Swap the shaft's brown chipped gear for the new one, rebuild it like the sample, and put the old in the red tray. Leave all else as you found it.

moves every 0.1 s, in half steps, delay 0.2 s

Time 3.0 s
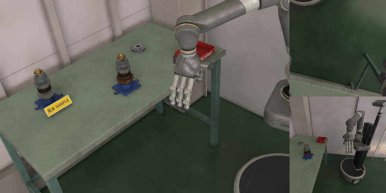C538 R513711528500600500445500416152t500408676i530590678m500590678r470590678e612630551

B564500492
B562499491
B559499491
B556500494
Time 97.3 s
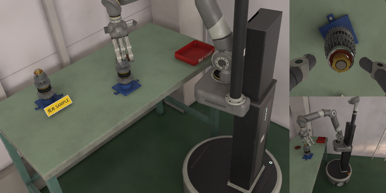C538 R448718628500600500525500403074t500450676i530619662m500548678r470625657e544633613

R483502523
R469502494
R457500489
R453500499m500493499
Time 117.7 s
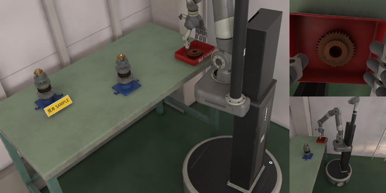C538 R549747695501600502572498569101t500437676i530561678m500561678r470561678e570627611

R490430531
R493450523
R497472516
R498488508
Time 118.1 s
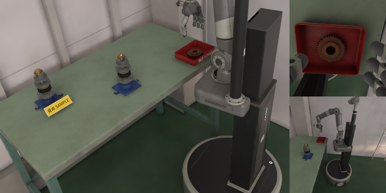C538 R547731702501600502572498569101t500437676i530561678m500561678r470561678e570627611

hold
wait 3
R498502500
hold
hold
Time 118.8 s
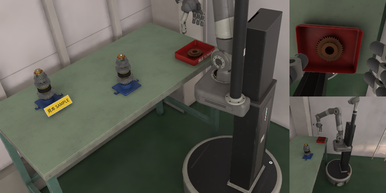C538 R547730702501600502572498569101t500437676i530561678m500561678r470561678e570627612

hold
hold
hold
hold
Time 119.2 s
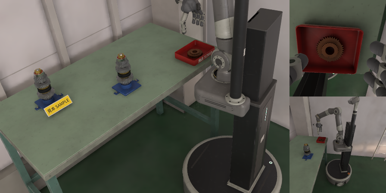C538 R547730702501600501572498569101t500437676i530561678m500561678r470561678e570627612

hold
hold
hold
hold
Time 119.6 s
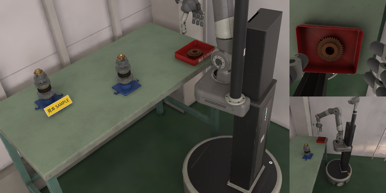C538 R547730702501600501572498569101t500437676i530561678m500561678r470561678e570627612

done
